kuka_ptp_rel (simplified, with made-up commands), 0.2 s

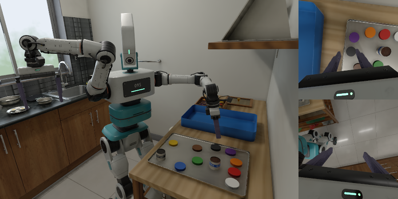R joints 136 -4 65 107 38 97 63, 139 -507 359, 0 0 -100, 0 -100 0, 128. L joints 91 41 -89 88 -101 90 -96, 560 254 99, 17 13 -98, 61 -80 0, 62. Torso joints 332. Base. Camera 1034 -586 614, -76 57 -32, 61 79 -3

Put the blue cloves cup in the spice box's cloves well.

L: PTP_REL {A1 -0.31, A2 -8.35, A3 -0.03, A4 -8.02, A5 -0.33, A6 -0.70, A7 -2.13}
